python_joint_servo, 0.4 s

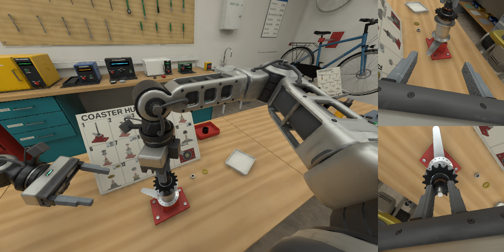R joints 102 32 -92 120 -79 89 32, 338 -78 178, 0 0 -100, 82 -57 0, 24. L joints 65 47 -74 85 -38 77 -90, 414 98 140, -37 -85 -37, -92 40 0, 79. Torso joints 433. Base. Camera 119 -40 474, 74 -38 -56, -45 -89 0
right.servo_j([1.775, 0.566, -1.604, 2.102, -1.385, 1.548, 0.564])
right.gripper.move(0.024)
left.servo_j([1.129, 0.822, -1.298, 1.476, -0.660, 1.343, -1.574])
left.gripper.move(0.079)
torso.move(0.433)
base.move(0.000, 0.000, 0.000)

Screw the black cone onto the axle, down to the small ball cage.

right.servo_j([1.731, 0.568, -1.559, 2.102, -1.404, 1.584, -0.387])
